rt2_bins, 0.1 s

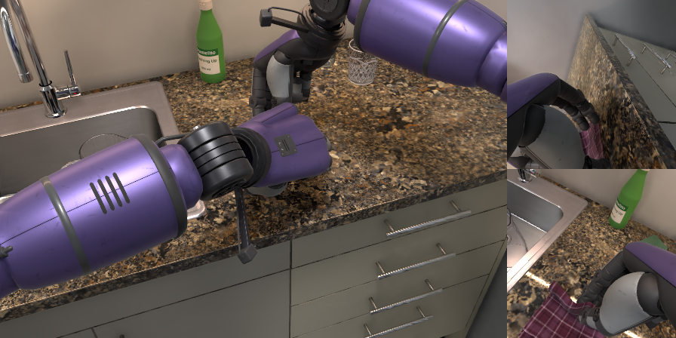R 947 17 44, -33 23 -92, 94 19 -29, 0, tips 26 68 218, 42 91 220, 12 91 221, -18 75 98, -39 74 89. L 822 27 29, 61 5 -79, -21 97 -10, 74, tips 24 -32 218, 41 -132 219, 11 -132 219, -17 -70 116, -38 -69 104. Camera 113 202 713, 73 -13 -67, -21 -98 -4

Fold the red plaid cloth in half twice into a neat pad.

0 125 128 128 126 128 128 254 128 128 128 128 128 128 128 128 128 128 128 128 128 128 128 128 128 128 128 128 128 142 128 128 128 128 128 128 128 128 128 128 128 128 128 128 128
